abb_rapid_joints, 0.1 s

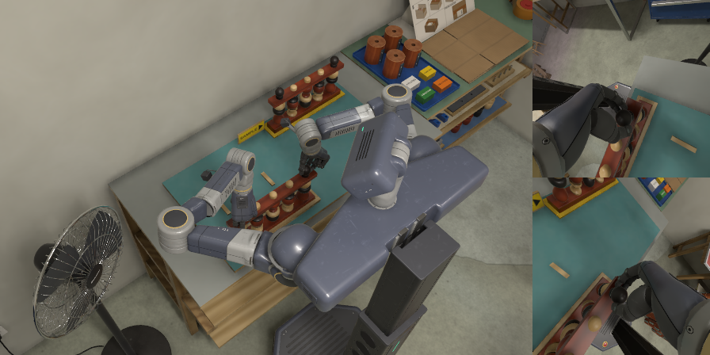R joints 36 80 -95 106 71 -103 153, 413 -145 219, -3 34 -94, 12 -93 -34, 29, tips 14 23 124, 24 67 126, 6 67 125, -10 43 56, -22 42 51. L joints 31 90 -101 97 97 -94 -150, 411 139 220, 28 -20 -94, 77 -54 34, 29, tips 16 -22 125, 24 -66 126, 6 -66 125, -10 -43 56, -22 -42 51. Torso joints 688. Base. Camera -302 617 1650, 44 -36 -82, -63 -78 1
T_ROB_R: MoveAbsJ [36.2,80.4,-94.7,106.1,71.3,-103.0,152.8], vmax, fine, tool0;
T_ROB_R: g_MoveTo 28.9;
T_ROB_R: Set_thumb [13.7,23.2,124.2];
T_ROB_R: Set_index [24.4,66.7,125.8];
T_ROB_R: Set_middle [6.4,67.4,125.3];
T_ROB_R: Set_ring [-10.1,43.1,55.7];
T_ROB_R: Set_little [-21.9,41.8,50.8];
T_ROB_L: MoveAbsJ [31.5,89.7,-100.8,96.8,97.0,-93.9,-149.9], vmax, fine, tool0;
T_ROB_L: g_MoveTo 29.1;
T_ROB_L: Set_thumb [15.5,-22.3,124.7];
T_ROB_L: Set_index [24.2,-66.4,125.7];
T_ROB_L: Set_middle [6.0,-66.4,125.5];
T_ROB_L: Set_ring [-10.2,-42.7,55.7];
T_ROB_L: Set_little [-21.9,-41.6,51.0];
Set_torso [687.6];
Set_base [0.0,0.0,0.0];

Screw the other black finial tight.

T_ROB_R: MoveAbsJ [37.3,82.0,-96.4,107.4,69.5,-99.4,139.8], vmax, fine, tool0;
T_ROB_R: g_MoveTo 31.8;
T_ROB_R: Set_thumb [13.7,21.2,124.2];
T_ROB_R: Set_index [24.4,68.7,125.8];
T_ROB_R: Set_middle [6.4,69.4,125.3];
T_ROB_R: Set_ring [-10.2,43.4,55.5];
T_ROB_R: Set_little [-21.5,41.8,50.7];
T_ROB_L: MoveAbsJ [32.1,88.5,-100.0,95.5,98.9,-92.7,-138.5], vmax, fine, tool0;
T_ROB_L: g_MoveTo 32.7;
T_ROB_L: Set_thumb [15.5,-19.3,124.7];
T_ROB_L: Set_index [24.2,-68.4,125.7];
T_ROB_L: Set_middle [6.0,-68.4,125.5];
T_ROB_L: Set_ring [-10.3,-43.0,55.2];
T_ROB_L: Set_little [-21.5,-41.4,51.5];
Set_torso [688.7];
